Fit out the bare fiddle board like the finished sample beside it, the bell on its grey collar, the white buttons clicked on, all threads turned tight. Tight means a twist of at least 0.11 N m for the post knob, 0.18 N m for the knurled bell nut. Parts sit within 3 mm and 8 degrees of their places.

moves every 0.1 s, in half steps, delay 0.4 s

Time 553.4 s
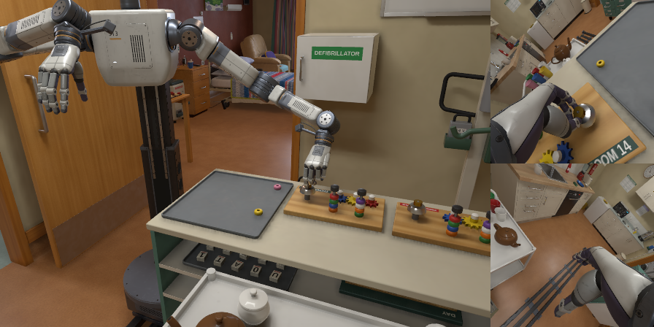C523 R393550468500600500495500400096t515488623i521606624m504606625r487607622l472604602e320520526 L557640530500600500554501584004t518468624i523436626m505461618r490459557l478459552e520569605

L499502504500508500500
Lt503476489i504516494r499499500
Lt502479490m500499499
Lt498512504i504495502m501480506r500502507l501502506
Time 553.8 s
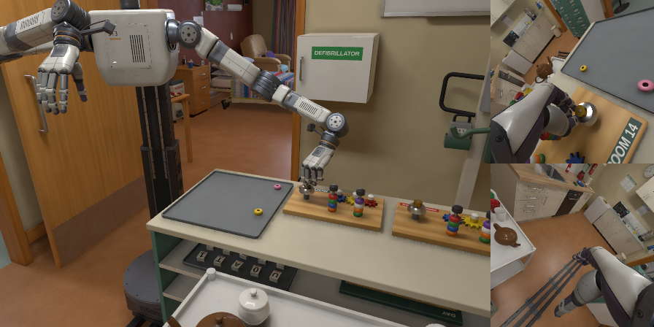C523 R393550467500600500495500400096t515488623i521606624m504606625r487607622l472604602e320520526 L556640530500600500579500561000t516462622i519441625m505462618r490458556l478458551e521566591

Lt497523504i501489500m501467508
Li501489501m501472507
Lt499514501i501486500m501482502
Li501487500r500500502l500500502
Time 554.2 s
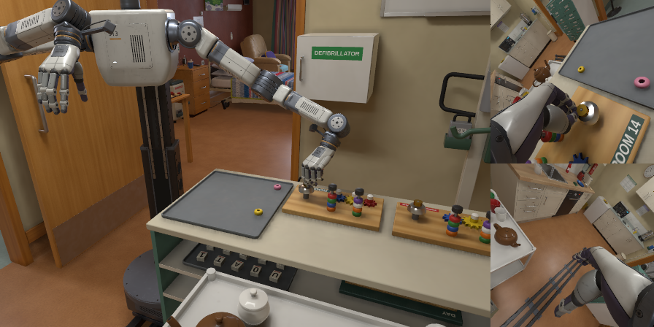C523 R393550467500600500495500400096t515488623i521606624m504606625r487607622l472604602e320520526 L556640529500600499581501558000t518454620i522446625m505463618r490457556l478458551e521565590

Li500493500
Li500499500r500500502
Lr500500502l500500501
L500498500i500502500
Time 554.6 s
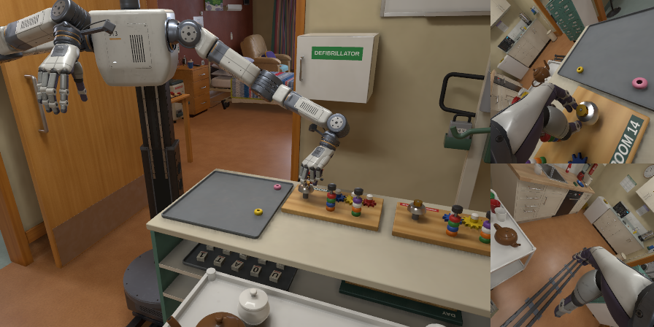C523 R393550468500600500495500400096t515488623i521606624m504606625r487607622l472604602e320520526 L556641530500600500581500558026t515475624i524435625m506433626r490459563l479460556e521566590

L500496500l500501501
L500494500
L500490500
L500486500
